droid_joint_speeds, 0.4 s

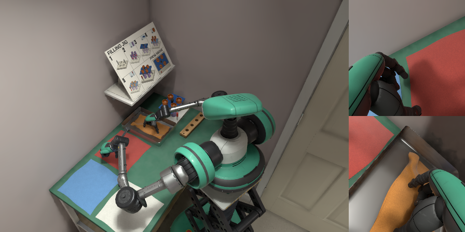R joints 84 12 -96 71 53 -50 51, 604 65 19, -1 1 -100, 92 38 0, 63, tips 15 -7 125, 15 100 125, 7 43 74, -10 40 66, -21 39 59. L joints 35 64 -32 106 35 -74 65, 539 385 61, 3 -3 -100, -84 -54 -1, 36, tips 15 -12 124, 15 -81 125, 6 -43 74, -10 -40 66, -22 -39 59. Torso joints 241. Base. Camera -395 659 1273, 56 -44 -70, -61 -79 1

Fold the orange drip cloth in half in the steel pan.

[0.08, 0.02, -0.03, 0.05, 0.06, -0.02, 0.02, 0.48, 0.000, 0.016, 0.001, 0.000, -0.016, 0.001, 0.000, 0.000, -0.012, 0.000, 0.000, -0.012, 0.002, 0.004, -0.009, 0.00, 0.01, 0.00, 0.01, 0.00, 0.00, 0.00, 0.63, 0.000, 0.000, 0.000, 0.000, 0.000, 0.000, 0.000, 0.000, 0.000, 0.000, 0.000, 0.000, 0.000, 0.000, 0.000, -0.001, 0.000, 0.000, 0.000]
